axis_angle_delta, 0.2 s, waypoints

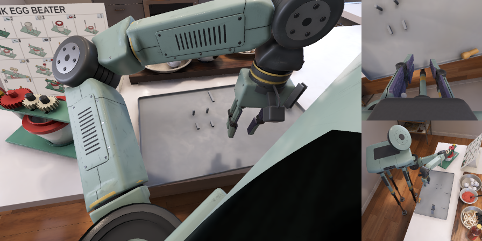R 299 -319 108, 0 1 -100, -70 -71 -1, 39. Base. Head -40 50. Camera 214 -50 422, 49 -41 -77, -64 -76 0

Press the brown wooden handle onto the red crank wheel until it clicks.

position: -2.9 -2.7 -0.8; rotation: -0.02 0.02 -1.00 16.9
